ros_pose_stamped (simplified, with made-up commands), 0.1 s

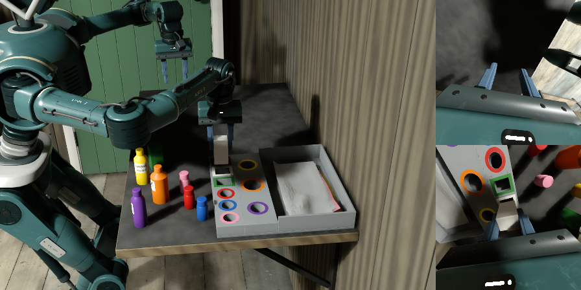R 512 -200 941, -1 0 -100, -100 6 1, 38. L 407 128 1005, 0 0 -100, -100 -4 0, 49. Base. Camera 405 -1355 1608, 7 86 -50, 99 -10 -3
right_pose: {position: {x: 0.5118, y: -0.1997, z: 0.9405}, orientation: {x: 0.687, y: -0.727, z: -0.003, w: 0.002}}
right_gripper: {position: 0.0377}
left_pose: {position: {x: 0.4069, y: 0.1277, z: 1.0049}, orientation: {x: -0.722, y: 0.692, z: -0.002, w: 0.000}}
left_gripper: {position: 0.0487}
base: {forward: 0.0000, left: 0.0000, turn_left: 0.000}

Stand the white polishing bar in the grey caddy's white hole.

right_pose: {position: {x: 0.5144, y: -0.1963, z: 0.9292}, orientation: {x: 0.698, y: -0.716, z: 0.000, w: 0.001}}
right_gripper: {position: 0.0328}
left_pose: {position: {x: 0.4071, y: 0.1275, z: 1.0047}, orientation: {x: -0.722, y: 0.692, z: -0.002, w: 0.000}}
